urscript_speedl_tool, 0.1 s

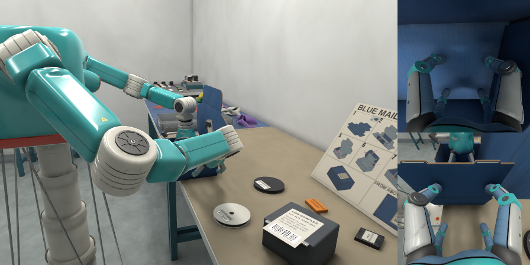R 19 336 797, -23 56 79, 79 59 -18, 103, tips 0 -58 123, 57 0 123, 0 58 123, -58 0 123. L -52 415 1015, 1 100 0, -87 1 50, 86, tips 0 50 123, 50 0 123, 0 -50 123, -50 0 123. Base. Camera 1229, 0 29 96, 100 0 0

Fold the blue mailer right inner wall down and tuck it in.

speedl(in_tool([0.000, 0.000, 0.000, 0.00, 0.00, 0.00]), a=5) # right
rq_move(45) # right
set_thumb([0.000, 0.000, 0.000]) # right
set_index([0.000, 0.000, 0.000]) # right
set_middle([0.000, 0.000, 0.000]) # right
set_ring([0.000, 0.000, 0.000]) # right
speedl(in_tool([0.000, 0.000, 0.000, 0.00, 0.00, 0.00]), a=5) # left
rq_move(81) # left
set_thumb([0.000, 0.000, 0.000]) # left
set_index([0.000, 0.000, 0.000]) # left
set_middle([0.000, 0.000, 0.000]) # left
set_ring([0.000, 0.000, 0.000]) # left
set_base([0.000, 0.000, 0.00])
